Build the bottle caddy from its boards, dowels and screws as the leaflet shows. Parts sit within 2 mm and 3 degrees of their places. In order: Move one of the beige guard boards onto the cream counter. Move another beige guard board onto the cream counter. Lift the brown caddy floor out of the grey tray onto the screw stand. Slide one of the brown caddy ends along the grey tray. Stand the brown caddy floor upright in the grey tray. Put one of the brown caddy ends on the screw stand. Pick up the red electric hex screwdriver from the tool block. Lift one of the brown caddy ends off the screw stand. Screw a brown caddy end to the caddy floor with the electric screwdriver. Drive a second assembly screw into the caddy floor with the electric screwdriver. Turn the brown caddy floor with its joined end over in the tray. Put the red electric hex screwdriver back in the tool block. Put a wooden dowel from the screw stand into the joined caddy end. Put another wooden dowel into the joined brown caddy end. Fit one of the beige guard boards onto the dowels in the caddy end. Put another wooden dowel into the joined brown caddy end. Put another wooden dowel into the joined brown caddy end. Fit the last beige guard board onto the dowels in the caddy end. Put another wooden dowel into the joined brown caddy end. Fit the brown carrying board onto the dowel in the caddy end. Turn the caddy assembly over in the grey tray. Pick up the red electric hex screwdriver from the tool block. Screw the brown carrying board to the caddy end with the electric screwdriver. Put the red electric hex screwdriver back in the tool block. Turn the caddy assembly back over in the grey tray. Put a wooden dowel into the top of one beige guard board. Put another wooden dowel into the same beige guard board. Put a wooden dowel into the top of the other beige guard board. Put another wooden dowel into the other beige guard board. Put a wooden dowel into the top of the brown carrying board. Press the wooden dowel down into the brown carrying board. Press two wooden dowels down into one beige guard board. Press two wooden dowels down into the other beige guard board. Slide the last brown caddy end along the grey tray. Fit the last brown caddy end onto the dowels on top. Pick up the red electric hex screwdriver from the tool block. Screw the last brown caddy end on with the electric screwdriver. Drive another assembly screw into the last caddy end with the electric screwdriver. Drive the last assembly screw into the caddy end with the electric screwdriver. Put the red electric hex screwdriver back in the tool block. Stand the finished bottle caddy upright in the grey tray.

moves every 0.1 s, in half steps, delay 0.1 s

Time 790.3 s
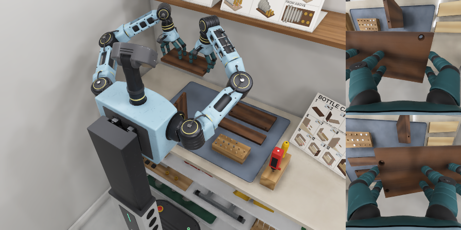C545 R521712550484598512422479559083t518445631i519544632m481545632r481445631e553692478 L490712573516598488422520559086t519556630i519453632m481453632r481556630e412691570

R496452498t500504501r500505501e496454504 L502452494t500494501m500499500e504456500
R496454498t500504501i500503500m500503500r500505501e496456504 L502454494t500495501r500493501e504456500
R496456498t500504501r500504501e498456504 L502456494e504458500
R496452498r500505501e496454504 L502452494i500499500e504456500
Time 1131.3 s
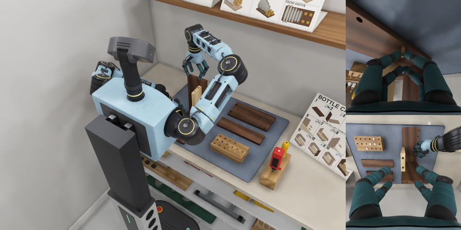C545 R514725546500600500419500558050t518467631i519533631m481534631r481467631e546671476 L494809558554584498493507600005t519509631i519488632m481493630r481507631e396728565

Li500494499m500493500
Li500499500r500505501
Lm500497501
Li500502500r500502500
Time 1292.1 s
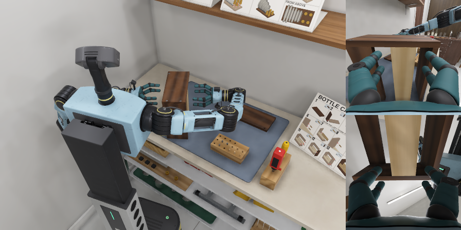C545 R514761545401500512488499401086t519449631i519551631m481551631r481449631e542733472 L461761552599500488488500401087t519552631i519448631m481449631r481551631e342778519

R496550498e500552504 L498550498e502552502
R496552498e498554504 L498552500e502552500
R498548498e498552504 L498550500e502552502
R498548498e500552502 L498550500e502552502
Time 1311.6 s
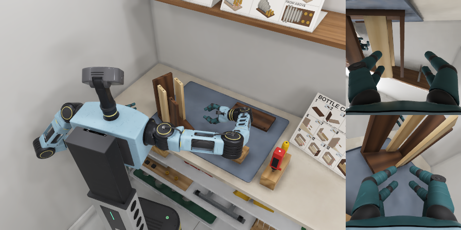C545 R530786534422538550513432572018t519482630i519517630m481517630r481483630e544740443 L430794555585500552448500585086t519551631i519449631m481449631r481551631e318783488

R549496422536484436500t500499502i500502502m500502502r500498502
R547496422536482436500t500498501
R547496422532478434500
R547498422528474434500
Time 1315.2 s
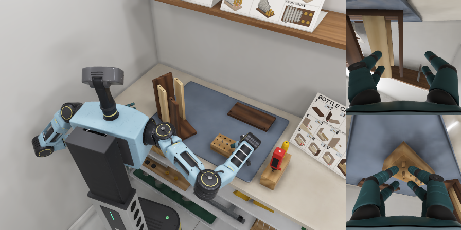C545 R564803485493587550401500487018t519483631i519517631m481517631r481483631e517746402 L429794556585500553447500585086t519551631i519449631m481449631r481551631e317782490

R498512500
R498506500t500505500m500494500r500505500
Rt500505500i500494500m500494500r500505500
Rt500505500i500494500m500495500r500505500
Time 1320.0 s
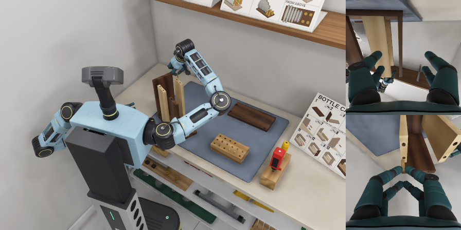C545 R488737571475587542414500449002t519491631i519510632m481505630r481494630e537725489 L429794556585500553447500585086t519551631i519449631m481449631r481551631e317782489

R496520504
Rt500506498i500489496m500493497r500507497
R500504496t500504498i500492497m500496498r500504498
hold
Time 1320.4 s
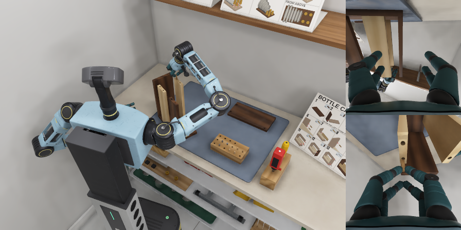C545 R487740573475587543414500449003t519491631i519510632m481506630r481494630e537726490 L429794556585500553447500585086t519551631i519449631m481449631r481551631e317782490

R498500498
hold
hold
hold
R500498496
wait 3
R502498496498500508500
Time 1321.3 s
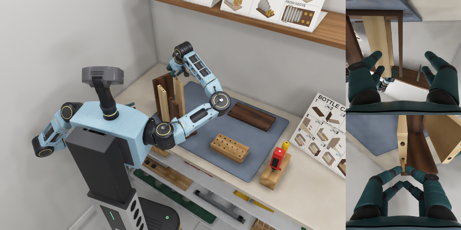C545 R487741572475587543414500449003t519491631i519510632m481506630r481493630e537727490 L429794556585500553447500585086t519551631i519449631m481449631r481551631e317782490

R506500496496500514500
R506502496494500516500
R504506498e504500492
R500508498498500506500e504500492
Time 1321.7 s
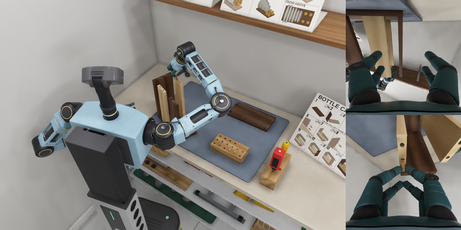C545 R488741572469586541414494449003t519491631i519510632m481506630r481493630e537728489 L429794556585500553447500585086t519551631i519449631m481449631r481551631e317782490

R500510498e504500492
Re502506498
Ri500491496
Rt500506498i500490495m500494497r500506497
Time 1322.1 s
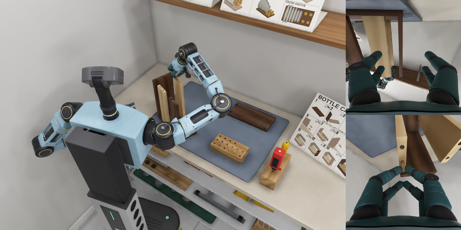C545 R488742572467585541414491449003t518491631i519510632m481506630r481493630e538728488 L429794556585500553447500585086t519551631i519449631m481449631r481551631e317782490

Rt500507498i500488495m500492497r500508497
Rt500508497i500487494m500491496r500509496
Ri500486494m500490496r500510496
Rt500504499i500493498m500495498r500505498
Rt500499500i500501500m500501500r500499500
Rt500497500i500502500m500502500r500498500
Rt500496500i500504500m500504500r500496500
Rt500494500i500505499m500507500r500494500
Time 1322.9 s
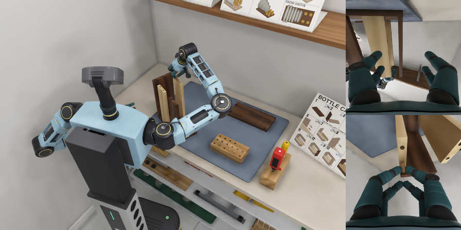C545 R488742572467585540414491449006t518490631i519512632m481507631r481492631e538728488 L429794556585500553447500585086t519551631i519449631m481449631r481551631e317782490

Rt500496500m500507500r500494500
Ri500502499r500495500
Rm500503500
hold
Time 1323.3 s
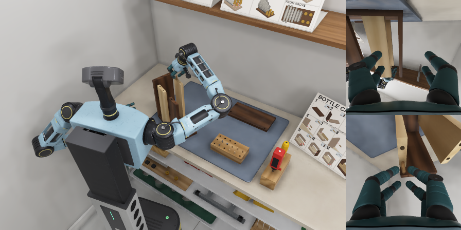C545 R488742572467585541414491449015t518485631i519516631m481514631r481487631e538728488 L429794556585500553447500585086t519551631i519449631m481449631r481551631e317782490

hold
R498496498
R498490498
R498484498
R500478496
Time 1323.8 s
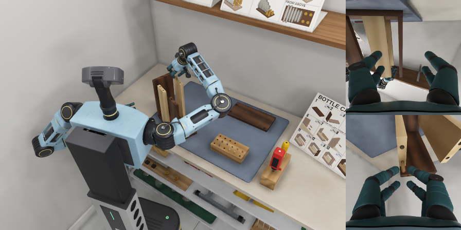C545 R488742572467585541414491449015t518485631i519516631m481515631r481485631e538728488 L429794556585500553447500585086t519551631i519449631m481449631r481551631e317782490

R500480496
hold
hold
hold
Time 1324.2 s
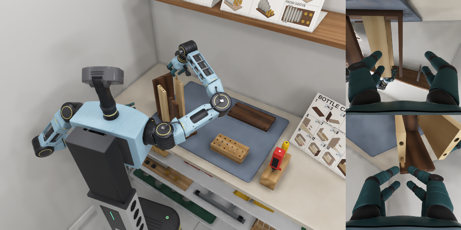C545 R488739572467585540414491449015t518485631i519516631m481515631r481485631e537727489 L429794556585500553447500585086t519551631i519449631m481449631r481551631e317782490

hold
R502476494
R510460486t500498500i500501500m500502500r500498500
R526476466500504500500
R544510444500508498500
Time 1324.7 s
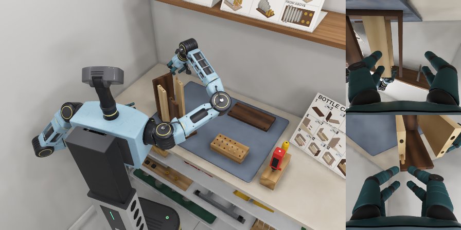C545 R489735571467585541414491450016t518484631i519516631m481516631r481484631e537726489 L429794556585500553447500585086t519551631i519449631m481449631r481551631e317782490

R561544424500510498500
R573562411500512498500
R579572403500512496500
R579576401500512496500
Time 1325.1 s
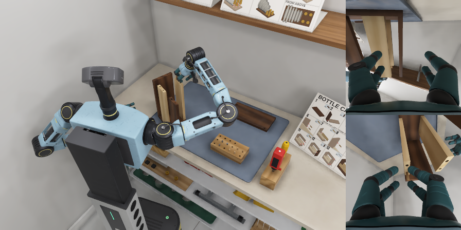C545 R500742559471585543411492455018t518483631i519517631m481517631r481483631e543729476 L429794556585500553447500585086t519551631i519449631m481449631r481551631e317782490

R579578399498512496500
R579578399498512496500
R579578399498514496500
R579578399498514496500
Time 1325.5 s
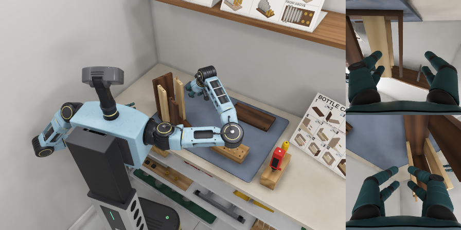C545 R514755542476586546408495462018t518483631i519517631m481517631r481483631e546735451 L429794556585500553447500585086t519551631i519449631m481449631r481551631e317782490

R579578399498514496500
R579576399498512496500e445494376
R579576401498512496500e439494388
R579576401498514498500e435494400
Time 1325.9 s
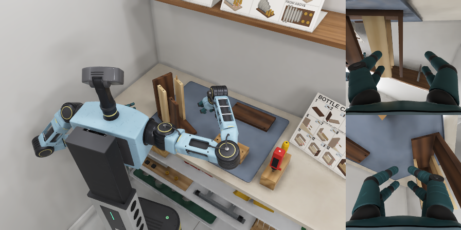C545 R528769525481586547405496469018t518483631i519517631m481517631r481483631e538734426 L429794556585500553447500585086t519551631i519449631m481449631r481551631e317782490

R579576401500514496500e433494412
R579576401500514496500e437494430
R577574403498514496500e444494442
R573574407498514496500e452500454
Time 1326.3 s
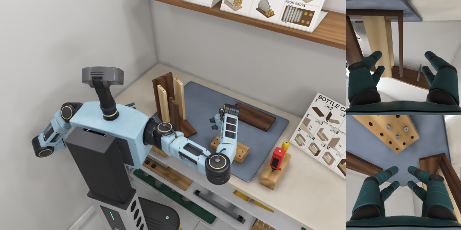C545 R543782509486586549403498477018t518483631i519517631m481517631r481483631e527733410 L429794556585500553447500585086t519551631i519449631m481449631r481551631e317782490

R567566416498512496500
R559558426498510496500
R550552440498508496500
R538546452498508498500
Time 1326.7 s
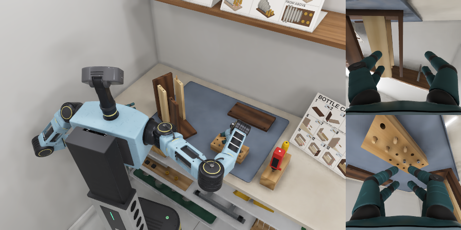C545 R554794494491586550401499484018t518483631i519517631m481517631r481483631e520733404 L429794556585500553447500585086t519551631i519449631m481449631r481551631e317781490

R522540470
R510534484
hold
R500510500
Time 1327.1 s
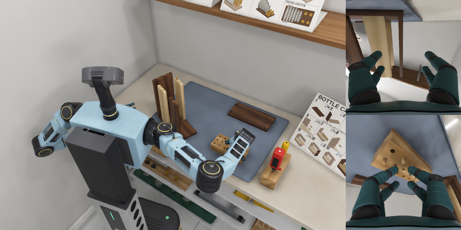C545 R558801489492586550401499486018t518483631i519517631m481517631r481483631e519733403 L429794556585500553447500585086t519551631i519449631m481449631r481551631e317781490

hold
hold
hold
R498498500
hold
R498498502
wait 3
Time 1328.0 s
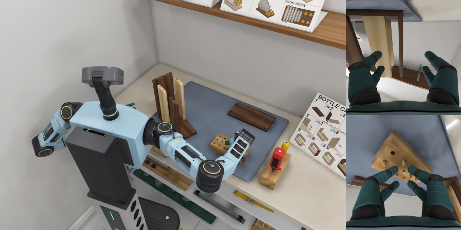C545 R559801490493587549401499486018t518483631i519517631m481517631r481483631e519733403 L429794556585500553447500585086t519551631i519449631m481449631r481551631e317781490

R496506500
R496514500502500498500
R496518500
R496518500t500505500i500496500m500496500r500504500
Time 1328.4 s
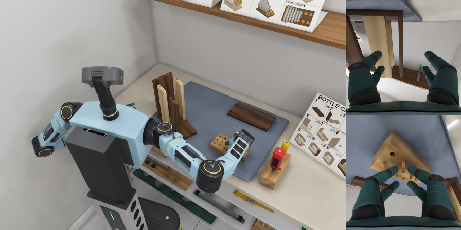C545 R558803490493586550401500486018t518483631i519517631m481517631r481483631e519733403 L429794556585500553447500585086t519551631i519449631m481449631r481551631e317781490

hold
R498506500t500505500i500496500m500496500
Rt500505500i500496500m500496500r500504500
Rt500505500i500496500m500496500r500504500
